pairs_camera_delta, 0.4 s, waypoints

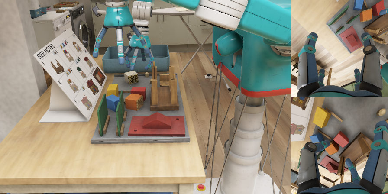R -29 -123 1063, -8 94 33, 97 15 -19, 59, tips 0 -40 123, 95 0 110, 0 32 122, -95 0 110. L -69 -127 749, 4 89 45, -9 -44 89, 126, tips 0 73 123, 73 0 123, 0 -73 123, -73 0 123. Base. Camera 515, -4 -89 -45

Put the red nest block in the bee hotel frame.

R: position x=-1 y=+64 z=+12 rotation rx=-1.2 ry=-4.7 rz=-1.7 grip=+10 thumb thumb_x=+0 thumb_y=-2 thumb_z=+0 index index_x=+2 index_y=+0 index_z=-1 middle middle_x=+0 middle_y=+9 middle_z=+1 ring ring_x=-2 ring_y=+0 ring_z=-1 | L: position x=+0 y=+0 z=+0 rotation rx=+0.0 ry=+0.1 rz=-0.2 | base forward=+1 left=+0 turn_left=+0.0
